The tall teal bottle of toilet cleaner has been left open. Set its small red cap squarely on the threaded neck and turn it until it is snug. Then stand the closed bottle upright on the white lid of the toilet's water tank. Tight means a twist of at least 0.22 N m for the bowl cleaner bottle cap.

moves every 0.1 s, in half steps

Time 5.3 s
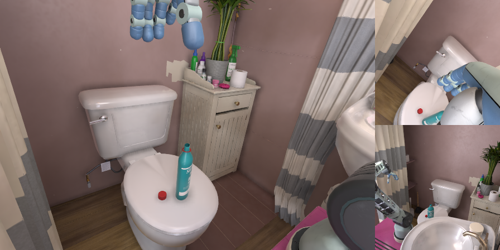C526 R492500297499600500443500582081t513490603i518589604m503590605r489590602l476588586e608453242

Rt500501500i500499500m500499500r500499500
R498500512499490494500t500509501i500491501m500491500r500491500l500493504
R492500531495476485500t500511501i500486501m500488500r500488500l500491504
R488502547494468479500t500515501i500486501m500488500r500489500l501491504
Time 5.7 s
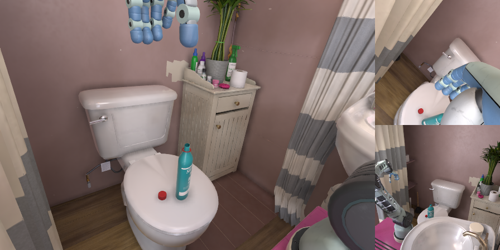C526 R492500302507600498434506575067t513499604i518578605m503580605r489580602l476580590e607449249

R487504552494464477500t500511500i500495500m500489500r500489500l501491503
R486508554492460476500t500511500i500496500m500497500r500494500l500495502
R484510554491460480500t500503500m500497500r500497500l500495501
R484516558493460481500t500510500i500495500m500497500r500498500l500498500
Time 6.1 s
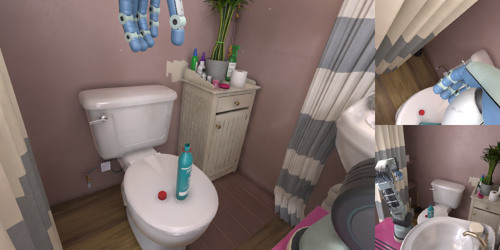C526 R489502314524597497417522551051t513509605i518572606m503574605r490573602l477573592e600440269

R486518558493460482500t501522496i500489499m500492499l500499500
R485524560493460484500t500503500i500498500m500499500
R483528562493460484500t500491500i500502500m500501500
R483532562492458486500m500502500
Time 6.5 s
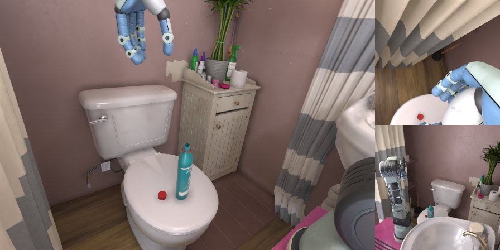C526 R486508328537593502409535523044t513514604i518569605m503571605r490571602l477573592e590436284

R485536562492458486500
R485540562492458488500i500501500
R485544564490456490500
R485548562490456490500
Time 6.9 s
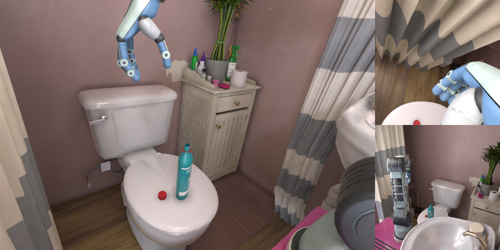C526 R482517343543590508410543490049t513508604i518570605m503570605r490571602l477573592e577435297

R483552562491456492500
R485558560491456494500
R488562559491458494500
R488566557491458494500
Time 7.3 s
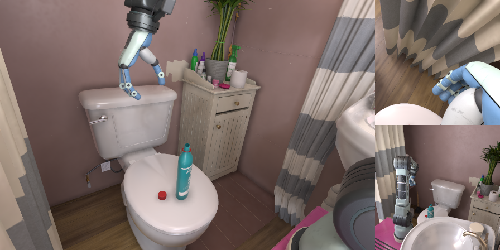C526 R479531357543589516421546459049t513508604i518570605m503570605r490571602l477573592e563437311

R488570557489456496500
R488574555488456498500
R493578552488458500500
R493582550488456500500
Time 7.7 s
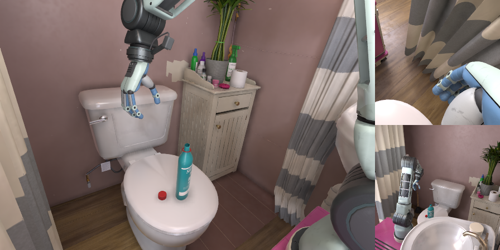C526 R477546368539590521438543434049t513508604i518570605m503570605r490571602l477573592e550444328

R496584548488456500500
R498588546487456502500
R501590543487458504500
R503592539487458504500
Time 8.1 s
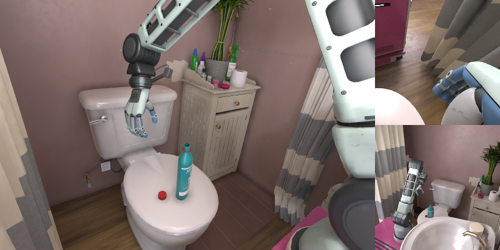C526 R476568380529593524466533412049t513508604i518570605m503570605r490571602l477573592e541454346

R504596537485458503500
R506594534485458505500
R511594530484458507500
R515600527484458507500
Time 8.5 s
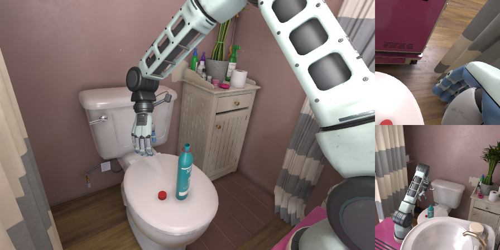C526 R477590387518596520495522402049t513508604i518570605m503570605r490571602l477573592e534467363

R516600525484460507500
R520600524484460507500
R523596518482460507500
R525600517482458507500
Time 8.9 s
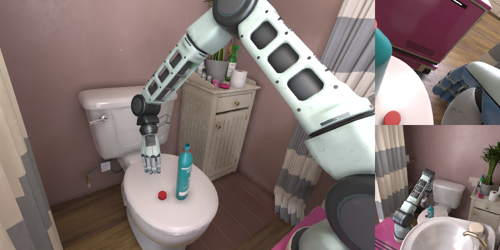C526 R481613392508599512525509404050t513508604i518570605m503570605r490571602l477573592e531484379

R528598513482460509500
R528586511482464509500e496572546
R525566507486472508500
R518542503491482505500
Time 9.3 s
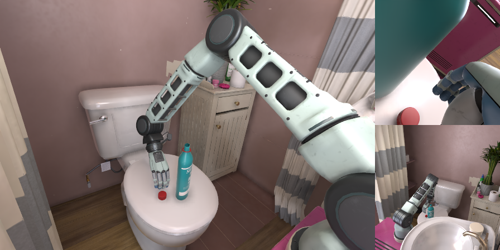C526 R487630394500600501547501412050t513508604i518570605m503570605r490571602l477573592e530500389

R508516501
R500500498500498500500
hold
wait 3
R500496498
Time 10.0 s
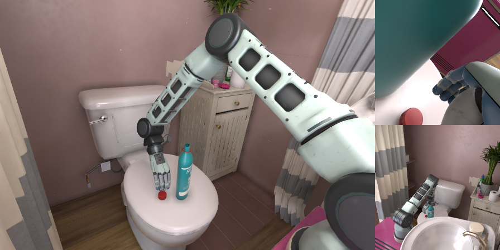C526 R487631393500600500549500413050t513508604i518570605m503570605r490571602l477573592e530502390

hold
hold
R502500498
R503518496
R505540493
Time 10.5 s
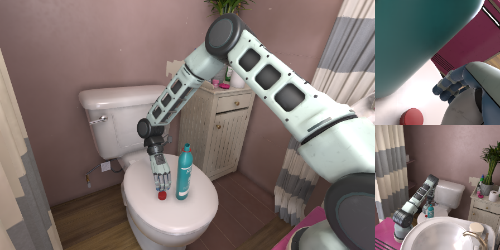C526 R488633393500600500549500413050t513508604i518570605m503570605r490571602l477573592e530503391

R505552493
R503554494
R503544496
R502530498
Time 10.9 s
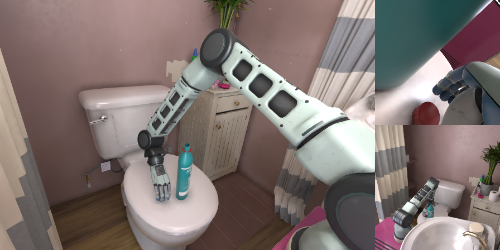C526 R488644392500600500549500413050t513508604i518570605m503570605r490571602l477573592e528512394

R500514498
hold
hold
Rt500505500i500496500m500496500r500496500l500496500
R500498500t500506500i500495500m500495500r500495500l500495500
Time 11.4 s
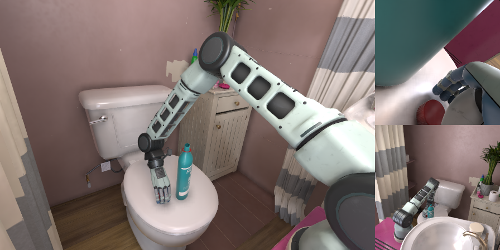C526 R488646392500600500549500413048t513509604i518570605m503570605r490570602l477572592e527513394

Rr500495500l500495500
Rt500504500i500495500m500495500r500495500l500496500
Rt500504500i500495500m500495500r500495500l500495500
Rt500504500i500495500r500495500l500495500
